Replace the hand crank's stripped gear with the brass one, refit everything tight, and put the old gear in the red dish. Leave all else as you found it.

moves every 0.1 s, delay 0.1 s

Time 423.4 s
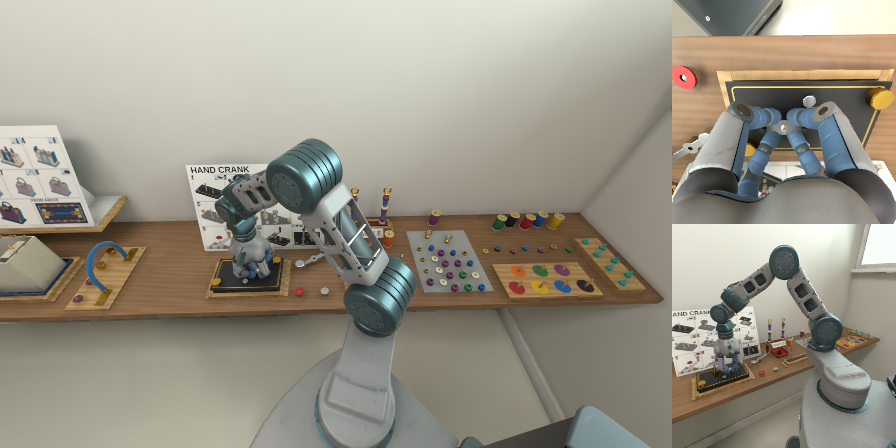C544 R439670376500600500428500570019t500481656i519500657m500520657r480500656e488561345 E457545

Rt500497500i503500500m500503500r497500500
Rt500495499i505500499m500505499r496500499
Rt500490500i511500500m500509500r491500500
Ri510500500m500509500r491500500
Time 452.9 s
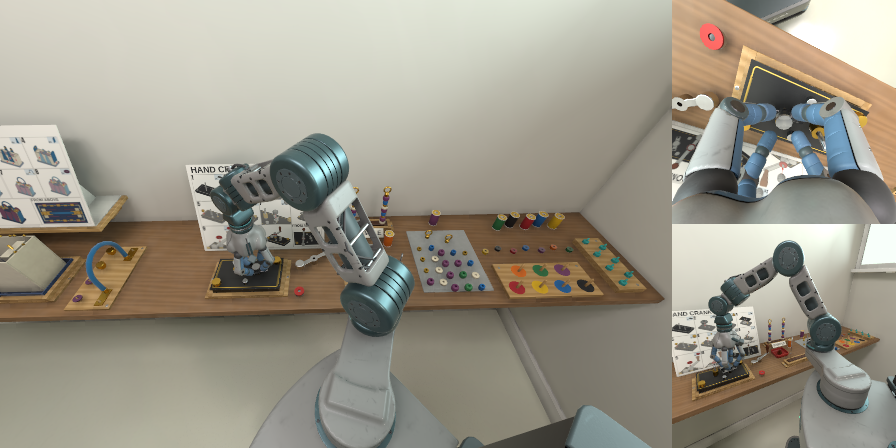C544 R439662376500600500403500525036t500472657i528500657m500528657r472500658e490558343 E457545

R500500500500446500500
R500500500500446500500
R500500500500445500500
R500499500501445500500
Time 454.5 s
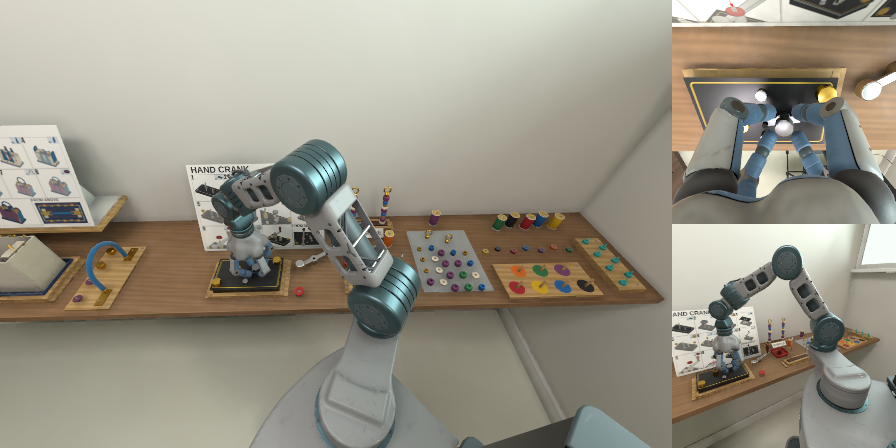C544 R439666376500600500572500431036t500472657i528500657m500528657r472500658e489561343 E457545

hold
Rt500505500i496500500m500496500r505500500
hold
Rt500505500i496500500m500496500r505500500
Rt500505500i496500500m500496500r505500500
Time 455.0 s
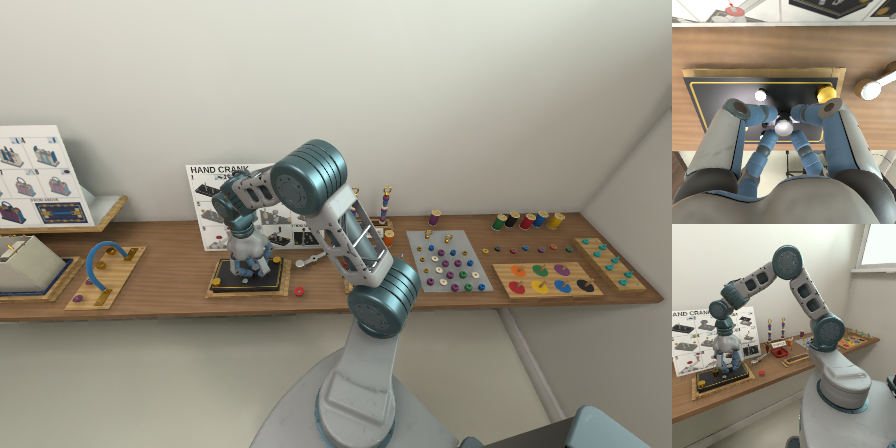C544 R439666376500600500572500431032t500475658i526500657m500526657r474500658e489561343 E457545

Rt500505500i496500500m500496500r505500500
Rt500500499i496500500m500496500r506500500
R500500500t500499499i495500500m500496500r500500499
Rt500506497i494500497m500494497r508500496
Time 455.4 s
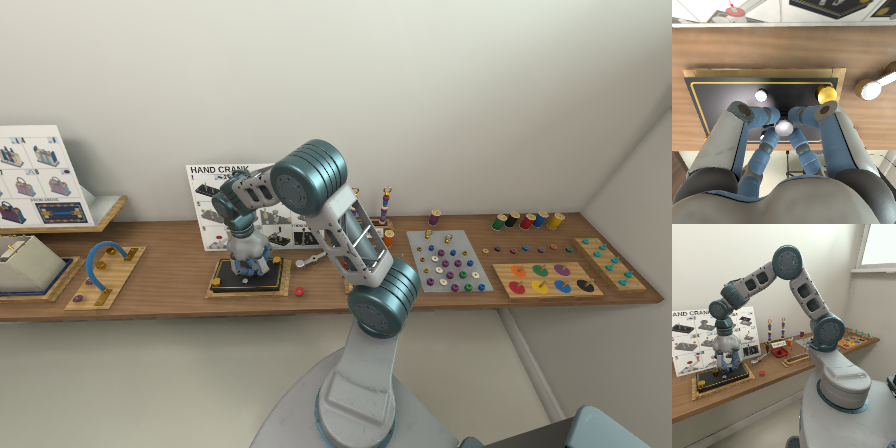C544 R439666376500600500572500431023t500479658i521500658m500522657r479500658e489561343 E457545

Rt500516493i481500489m500481490r522500488
Rt500523488i470500480m500471481r533500479
R500499500500504500500t500518492i476500486m500476486r527500485e503503499
R500499500500523500500t500517492r526500485
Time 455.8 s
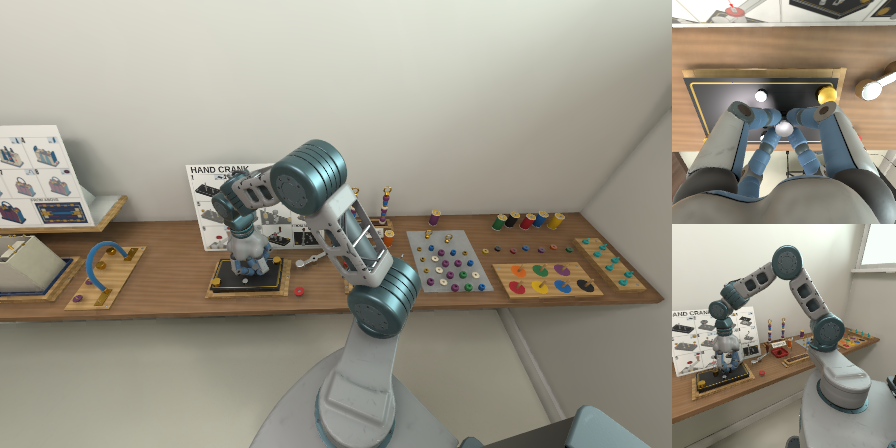C544 R439666376500600500571500430018t500482656i519500656m500519656r481500657e489561343 E457545

R500499500500543500500t500516492
R500500500500553500500t500518491i475500485m500475485r527500484
R500499500500555500500t500520489i472500482m500472482r530500481
R500499500500555500500t500522487i469500479m500469479r533500477
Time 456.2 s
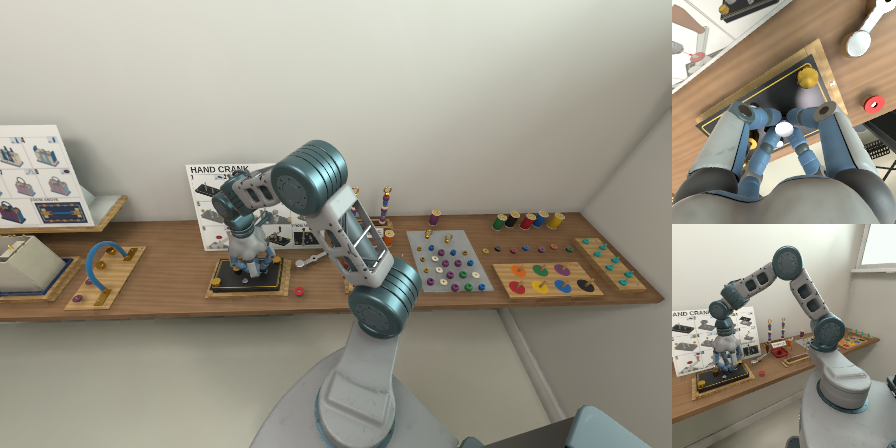C544 R439666376500600500517500401018t500482657i519500656m500519656r482500657e490561343 E457545

R500500500500555500500t500523486i468500478m500468478r534500476
R500499500499555499500e499502501
R500499500499555499500
R500499500500555500500
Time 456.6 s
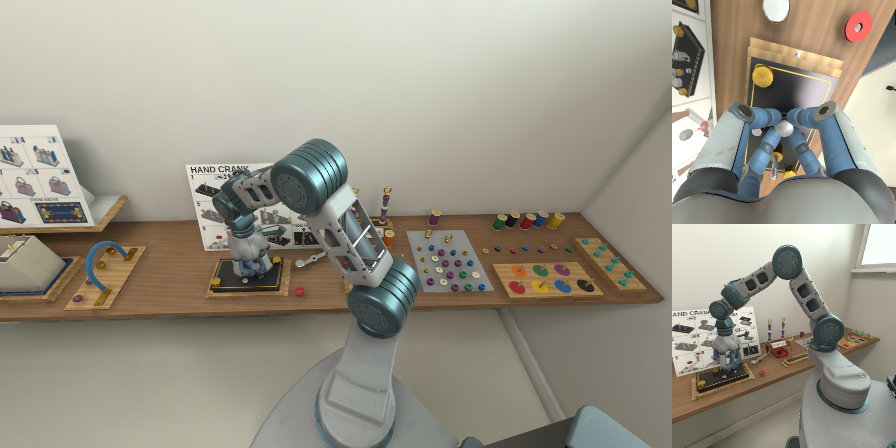C544 R439666376500600500440500420017t500482656i519500656m500519656r482500657e490561343 E457545

R500499500500555500500
R500499500500555500500
R500499500500555500500
R500499500500555500500
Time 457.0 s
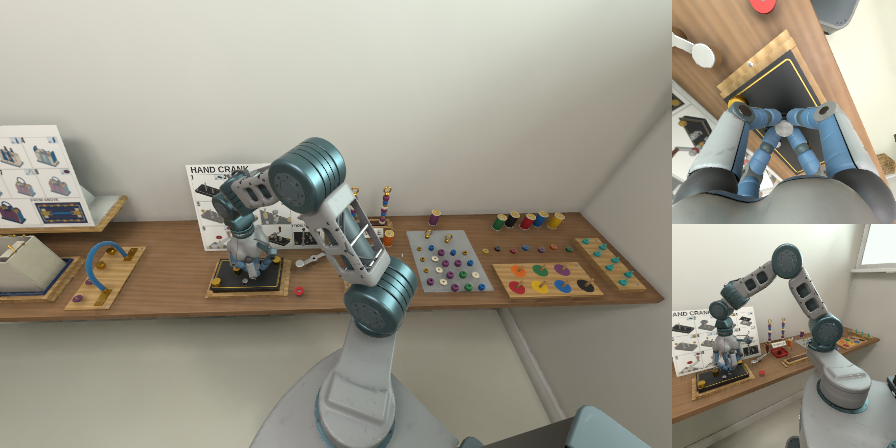C544 R439666376500600500401500488017t500482656i518500656m500519656r482500657e489560343 E457545

R499500501499556499500t500522488r536500475e499501501
R499500501499555499500
R500500501499555500500
R500500501499555500500
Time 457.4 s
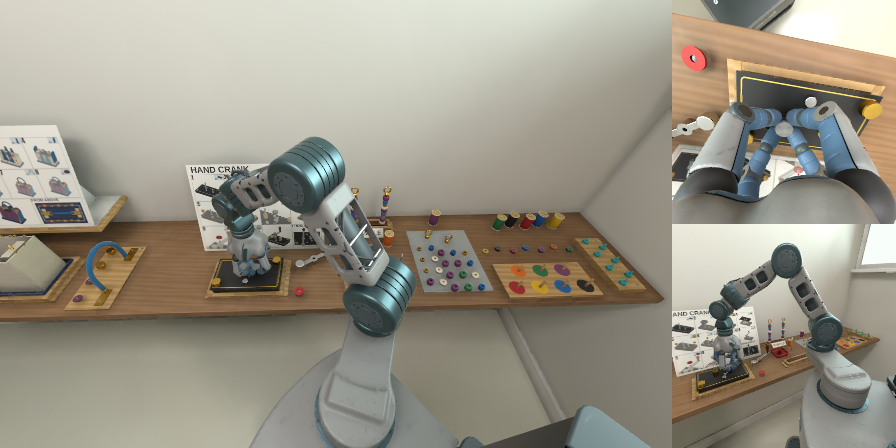C544 R439666376500600500423500564017t500482656i518500656m500519656r482500657e488560344 E457545

R500500501500555500500
R500500500500555500500
R500500501500555500500e501500500
R500500501500555500500
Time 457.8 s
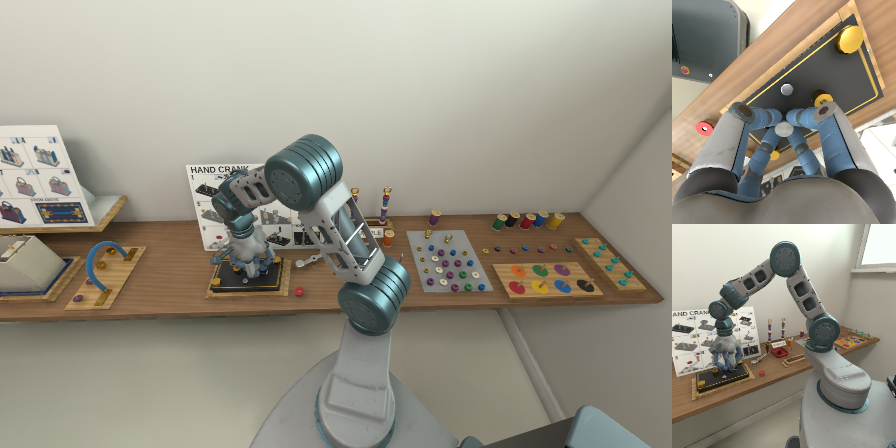C544 R439666376500600500493500600017t500484656i518500656m500520657r482500657e487559344 E457545

R500501502499557499500t500520488i467500477m500465476r534500476
R500500501499556499500
R501500501500552499500
R501500501500533499500
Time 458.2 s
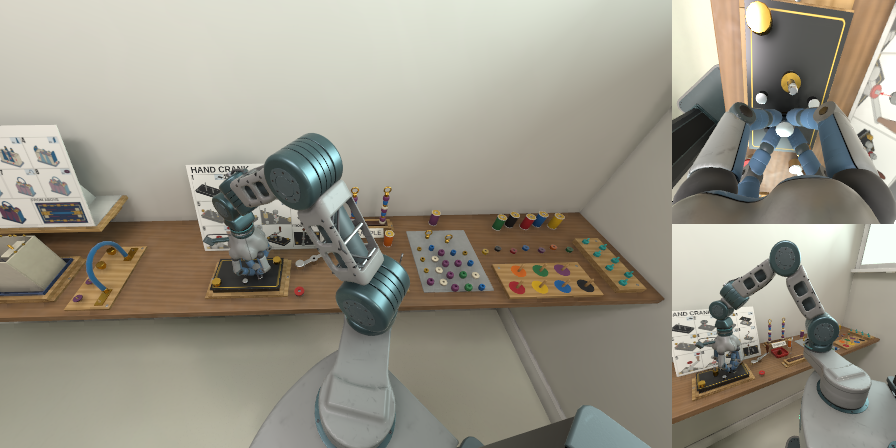C544 R439666376500600500561500579017t500483656i518500656m500520656r482500657e488558344 E457545

R501500501500512500500
hold
hold
Rt500511494i482500490m500482490r519500490
Rt500501500i499500500m500501500r499500500
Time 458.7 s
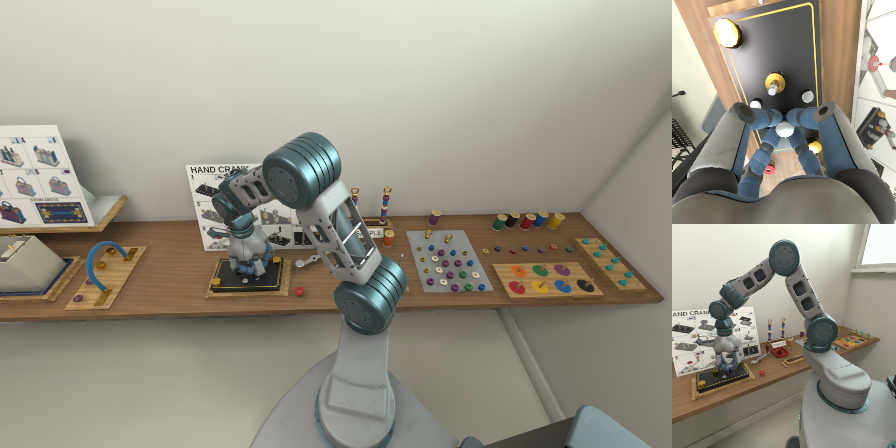C544 R439666376500600500581500558017t500483656i518500656m500520656r482500657e487558344 E457545

Rt500498500i502500500m500502500r498500500
Rt500496500i504500500m500504500r496500500
Rt500492500i508500500m500507500r493500500
Rt500491500i508500500r492500499
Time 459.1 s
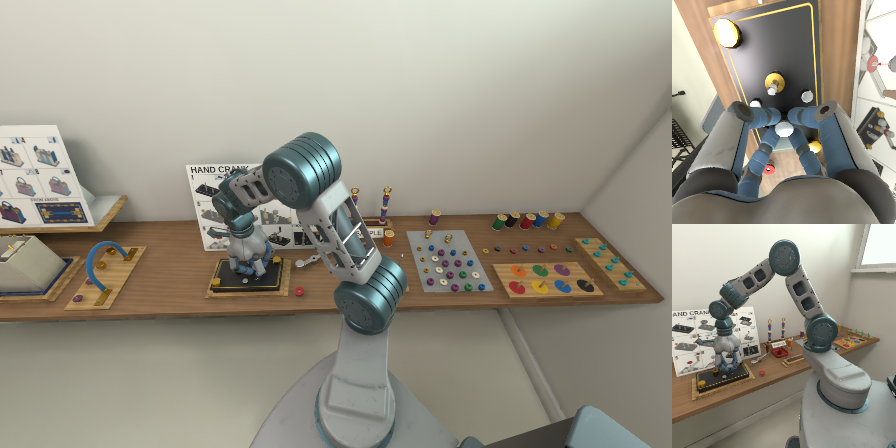C544 R439666376500600500581500558023t500480657i521500657m500522657r479500658e487558344 E457545

Rm500503501r495500500
Rt500498500i502500500
R500496499
R500488499
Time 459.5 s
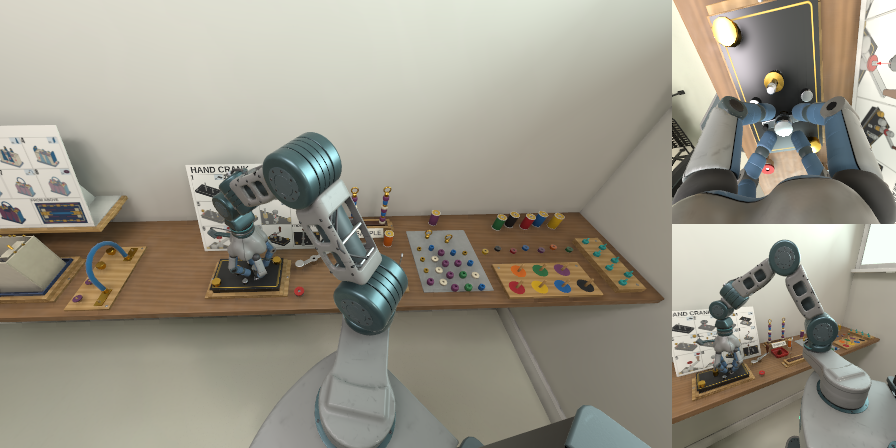C544 R439666376500600500581500559037t500471657i528500657m500528657r472500657e487558344 E457545

R500487500500488500500
R500493501500466500500e506502499
R500499500500451500500
R500500500500446500500
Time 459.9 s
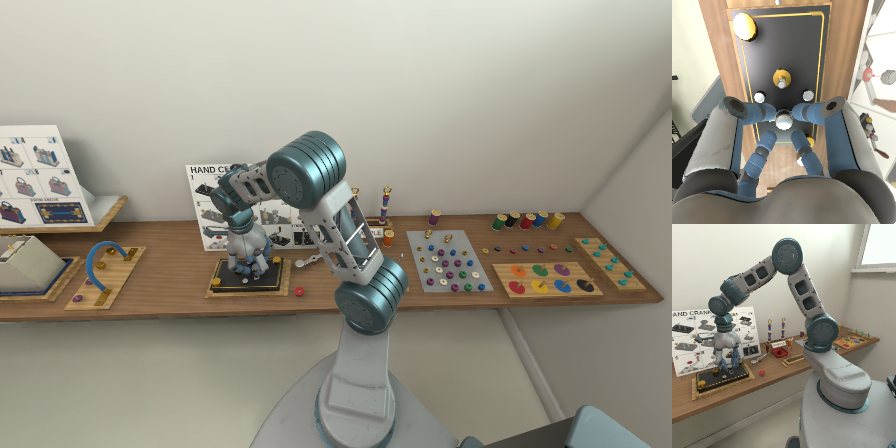C544 R439662376500600500566500575036t500472657i528500657m500528658r472500657e489557343 E457545

R499499500500445500500
R500500500500445500500
R501500500500446500500
R500500500500446500500
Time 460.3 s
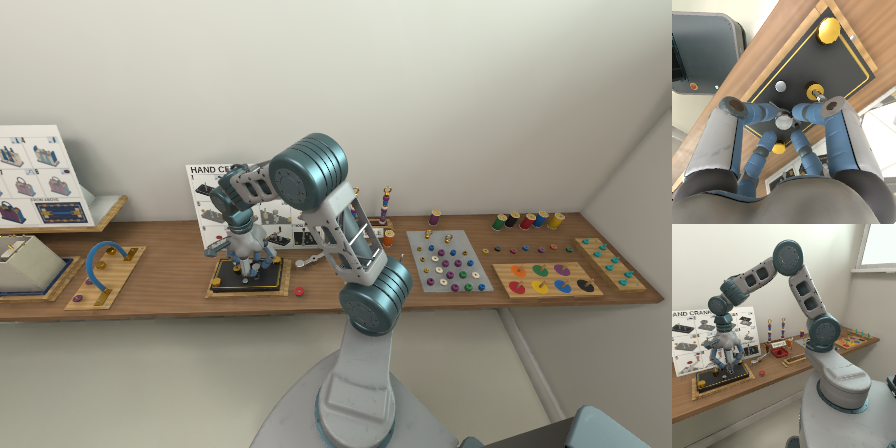C544 R439662376500600500491500600036t500472657i528500657m500528658r472500657e490558343 E457545

R499500500500445500500
R500500500500445500500
R500500500500445500500e503504500
R500500500500445500500
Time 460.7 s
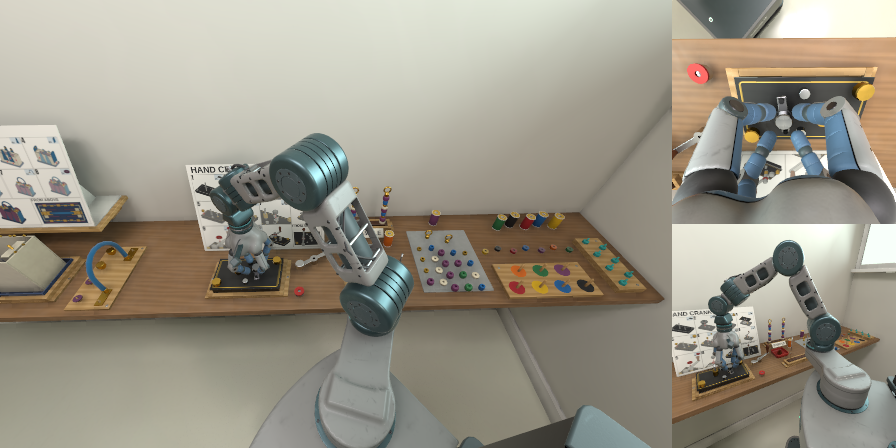C544 R439662376500600500428500569036t500472657i528500657m500528658r472500657e490558343 E457545

R500500500501446500500
R499500500501446500500
R500500500500445500500
R500500500500445500500
